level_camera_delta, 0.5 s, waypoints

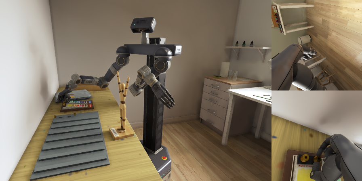R -585 481 1281, 0 100 1, -99 0 11, 7, tips 16 31 106, 18 63 108, 6 44 64, -10 41 58, -22 40 52. L 205 347 994, 69 65 31, -15 -29 95, 96, tips 15 12 123, 21 -106 124, 4 -106 125, -13 -107 122, -28 -104 102. Base. Camera 533, 0 27 96, 100 -1 0

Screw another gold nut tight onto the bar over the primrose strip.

R498501500499384499498t501503500i500496500m500499510r500500508l501499507 L500500500500500500500 B500500500
